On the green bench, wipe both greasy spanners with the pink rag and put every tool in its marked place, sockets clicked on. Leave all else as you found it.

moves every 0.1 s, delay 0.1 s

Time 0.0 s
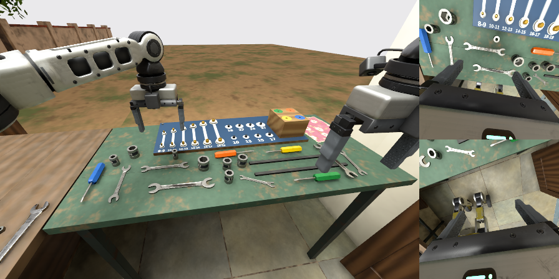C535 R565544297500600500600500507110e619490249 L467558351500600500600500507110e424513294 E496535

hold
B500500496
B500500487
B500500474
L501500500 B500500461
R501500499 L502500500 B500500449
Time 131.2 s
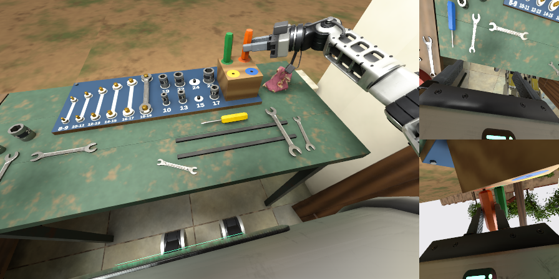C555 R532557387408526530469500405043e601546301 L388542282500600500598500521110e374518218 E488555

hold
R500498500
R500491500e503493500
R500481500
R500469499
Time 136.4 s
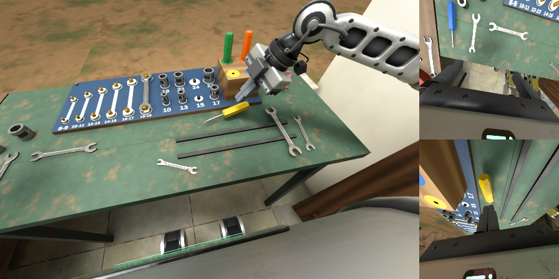C555 R524569339456589509543530415000e609532299 L388541282500600500598500521110e374518219 E488555

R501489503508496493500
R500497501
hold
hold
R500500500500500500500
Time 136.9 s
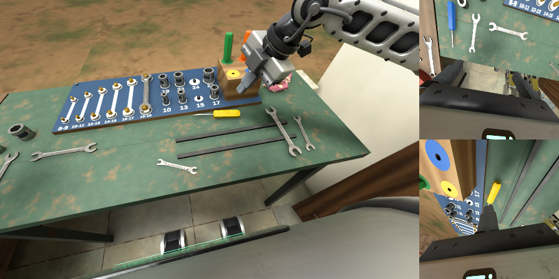C555 R524565340463591516550534420000e608529300 L388541282500600500598500521110e374518219 E488555

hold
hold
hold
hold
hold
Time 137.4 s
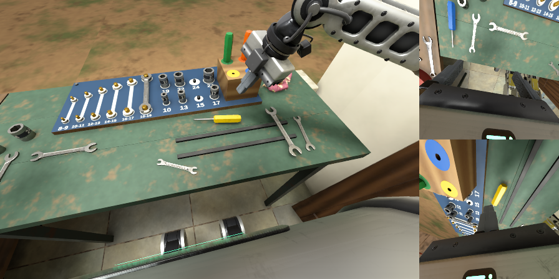C555 R524565340463591516550534420000e608529300 L388541282500600500598500521110e374518219 E488555

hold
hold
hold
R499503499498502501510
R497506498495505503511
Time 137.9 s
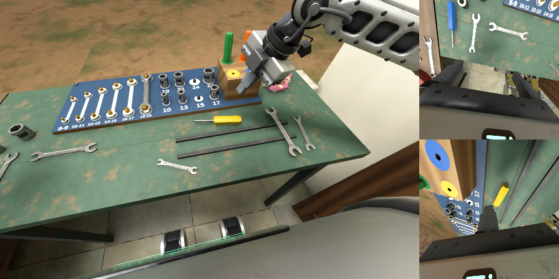C555 R524565340463591516550534420000e608529300 L388541282500600500598500521110e374518219 E488555

R495510497492508505500
R494513496489511506508
R493514495488512507500
R493514495488513507508
R493514495488513508500
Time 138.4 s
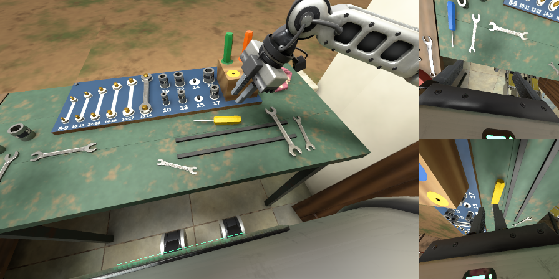C555 R521571338456589507531523408027e608533299 L388541282500600500598500521110e374518219 E488555

R493514495487512508508
R493514495488512507500
R492513496489512507503
R494511497491509505500
R497507498493506504500
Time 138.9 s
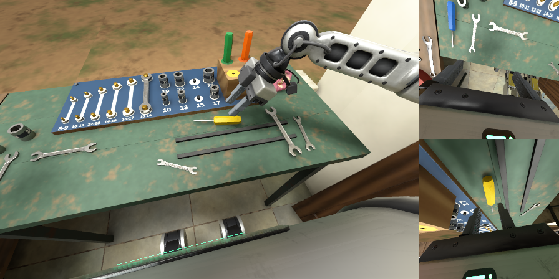C555 R517578335445583500507504400038e609537298 L388541282500600500598500521110e374518219 E488555

R498503499497503502500
hold
R500500500500500500500
hold
R500501500
R500507499
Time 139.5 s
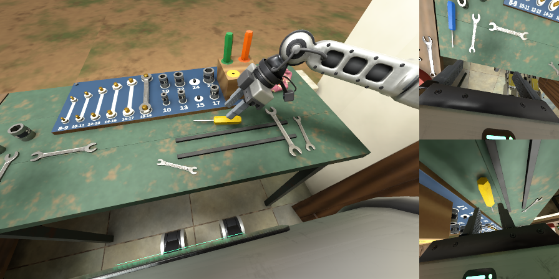C555 R516580335443582498503500400038e609538297 L388541282500600500598500521110e374518219 E488555

R499514499
R499521499
R499524499
R500519500
R500511500
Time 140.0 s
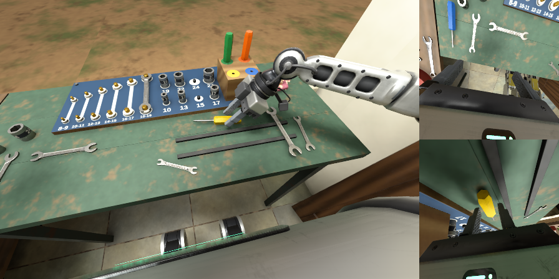C555 R516590335443582498503500400038e608541297 L388541282500600500598500521110e374518219 E488555

R500505500
hold
hold
R500500500500499500462
hold
R500500500500500500500
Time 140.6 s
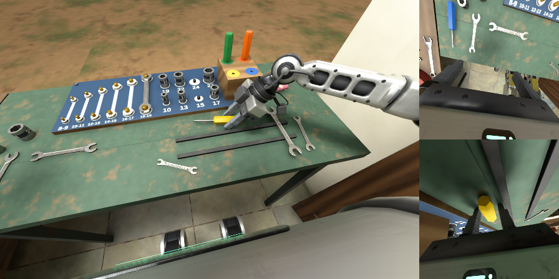C555 R516591335443582498504500400038e608542297 L388541282500600500598500521110e374518219 E488555

hold
hold
hold
R501498500
R501490500
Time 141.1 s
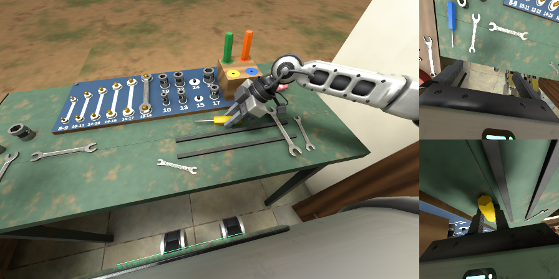C555 R516591334443582498504500400023e608542297 L388541282500600500598500521110e374518219 E488555

R500480501501500500500
R500472504505497496500
R501468507510494493500
R502473509512493491500
R502480510513492490500
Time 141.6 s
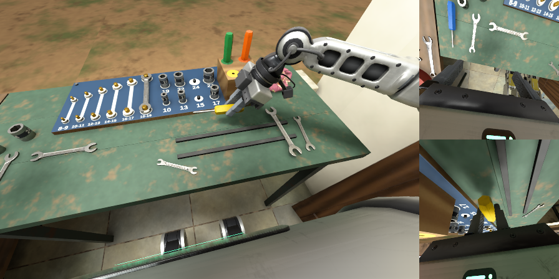C555 R517577337450587504511511401023e607537300 L388541282500600500598500521110e374518219 E488555

R502483511514492490500
R502484511514492490500e493487509
R502484511513492489500
R502484511513492489500
R502484511513492489500
